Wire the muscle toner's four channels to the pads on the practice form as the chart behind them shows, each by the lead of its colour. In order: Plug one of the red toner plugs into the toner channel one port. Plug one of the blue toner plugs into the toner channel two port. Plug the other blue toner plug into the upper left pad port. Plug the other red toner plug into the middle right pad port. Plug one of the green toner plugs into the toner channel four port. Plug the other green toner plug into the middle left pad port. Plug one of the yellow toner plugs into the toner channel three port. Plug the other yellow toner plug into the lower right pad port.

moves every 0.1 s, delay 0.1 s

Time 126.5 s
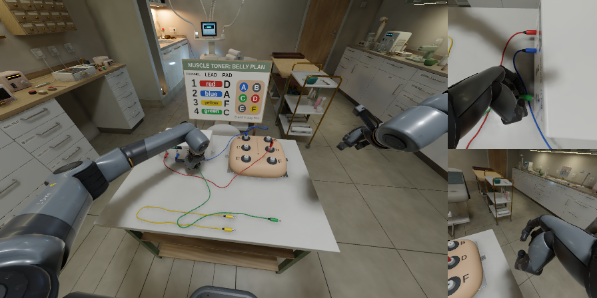C542 R603584349478588542583495556009t517528608i526564608m506543575r487540566e623529232 L468641381534578552581448526000t515465608i525444609m506455564r486458556e412577303 E506542

L503499509498493500500i499521485
L503499511498493500500
L503499511498493500500t508479487
L504498511498494500500
L504499511499495500500
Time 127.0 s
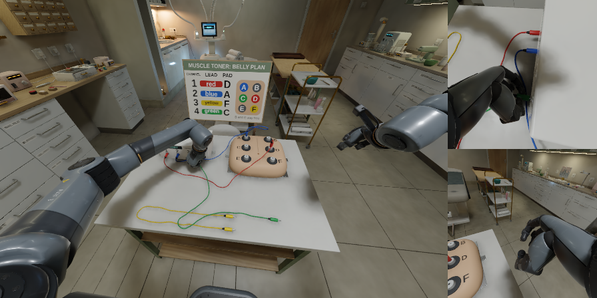C542 R603584349478588542583494556009t517528608i526564608m506543575r487540566e623530232 L469641384527581552577449538000t512461606i525444609m506455564r486457557e418577306 E506542

R501501501 L505498508
hold
L504498505501502500500
L503498504502505500500
L502498502503509499500
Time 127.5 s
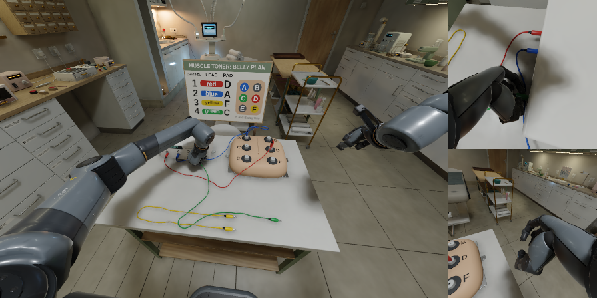C542 R603584349478588542583494556009t517528608i526564608m506543575r487540566e623529232 L469641386524582552576450542000t511460606i525443609m506455564r486457557e421577307 E506542

L501498500504511499500
L500498499504510499500
L500498499503507500500t509481488i498523484r500500499
R500500500 L500498499
hold
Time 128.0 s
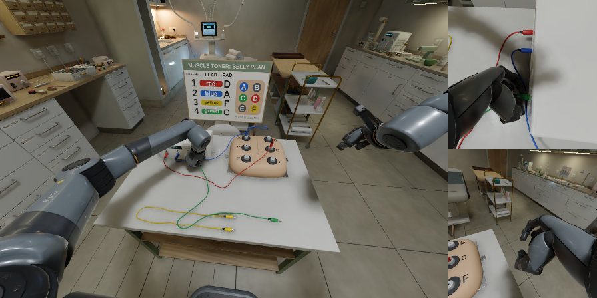C542 R603584349478588542583495556009t517528608i526564608m506543575r487540566e623529231 L468641384533579553581448528000t512461606i525443610m506455564r486457557e415577304 E506542

hold
L502499499t508483490i498520486
L502499498t508486492i499518488
Lt507491495i499512492m500501502r500501502
Lt505501498i500501496m500500506r500501505
